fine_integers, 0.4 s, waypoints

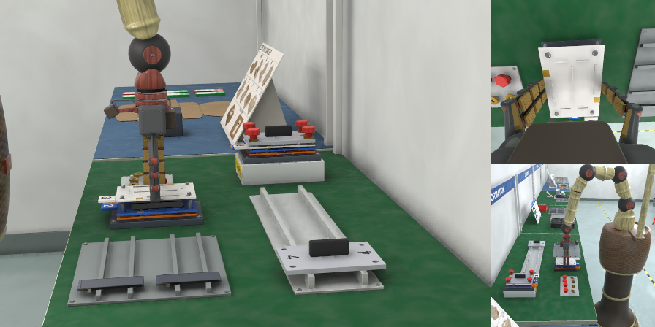R 477 57 859, -1 0 -100, -1 -100 0, 115. Base. Camera 469 -1563 1277, 12 97 -22, 99 -12 -2
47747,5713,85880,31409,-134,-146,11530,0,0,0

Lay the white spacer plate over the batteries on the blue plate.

47820,5774,84803,31460,-131,-168,10566,9,3,1
